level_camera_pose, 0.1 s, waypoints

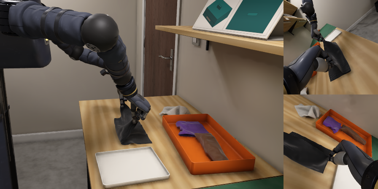R -16 420 1049, -23 96 18, 96 18 23, 0, tips 11 44 125, 17 52 126, 7 45 63, -10 42 56, -22 42 51. L -84 435 1271, 5 96 -28, -15 28 95, 0, tips 10 -42 124, 18 -49 125, 6 -45 62, -10 -43 56, -22 -42 51. Base. Camera 520, 1 28 96, 100 -2 0
R496605512477596518596518523000t500500500i500500500m500500500r500500500l500500500 L479609568505596472485528595000t500500500i500500500m500500500r500500500l500500500 B500500500

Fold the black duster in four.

R498606512481596521596514523000t507523491i505477489l501499501 L480610568506596472482529594000t508480492i503520491r500501502l501501501 B500500501
